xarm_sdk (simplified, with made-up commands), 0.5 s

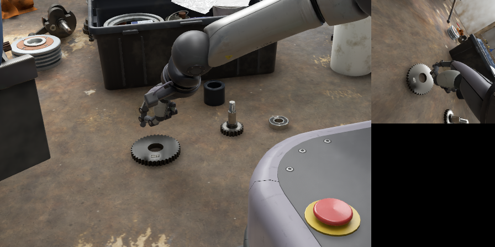R 562 200 56, -4 -2 -100, 94 34 -4, 0, tips 27 66 79, 24 92 102, 5 33 54, -8 32 49. Camera -249 353 561, 84 -20 -51, -26 -97 -4
arm.set_servo_cartesian([562.1, 199.5, 55.7, -177.5, 0.0, 109.9])
arm.set_gripper_position(0)
arm.move_thumb(27.1, 65.9, 79.5)
arm.move_index(24.4, 91.9, 102.0)
arm.move_middle(4.5, 33.4, 53.8)
arm.move_ring(-8.3, 31.9, 49.5)

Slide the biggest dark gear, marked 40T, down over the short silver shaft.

arm.set_servo_cartesian([565.3, 202.8, 57.7, -177.4, 0.0, 109.9])
arm.move_thumb(27.0, 65.9, 79.5)
arm.move_index(24.6, 91.8, 102.0)
arm.move_ring(-8.3, 31.2, 49.8)
